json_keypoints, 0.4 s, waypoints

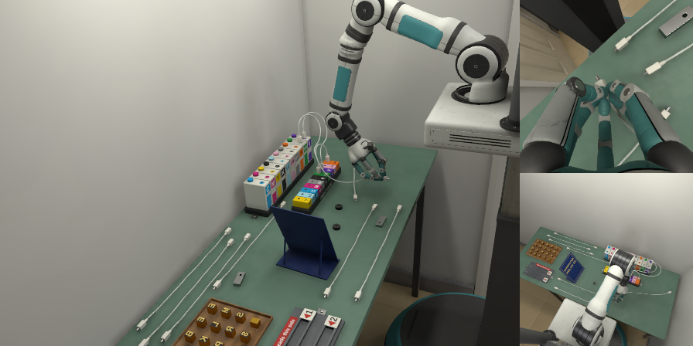R 359 -40 888, -62 4 -78, 78 -6 -63, 5, tips 0 -9 141, 12 -4 149, 8 7 144, -8 7 144, -12 -4 150. Base. Camera -80 1467 1775, 46 -75 -48, -87 -48 -10
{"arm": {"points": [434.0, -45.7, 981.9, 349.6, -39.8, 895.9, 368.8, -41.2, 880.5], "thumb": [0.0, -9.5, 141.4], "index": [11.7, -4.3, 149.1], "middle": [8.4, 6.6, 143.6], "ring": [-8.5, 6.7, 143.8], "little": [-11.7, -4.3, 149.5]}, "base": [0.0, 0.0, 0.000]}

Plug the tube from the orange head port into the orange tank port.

{"arm": {"points": [409.3, -60.2, 1115.9, 370.1, -45.5, 1003.0, 388.8, -50.0, 997.7], "thumb": [0.0, -7.0, 140.3], "index": [-13.3, 4.7, 132.1], "middle": [-2.4, -3.1, 135.3], "ring": [2.4, -3.1, 135.5], "little": [14.2, 4.7, 132.1]}, "base": [-0.1, 0.0, 0.000]}
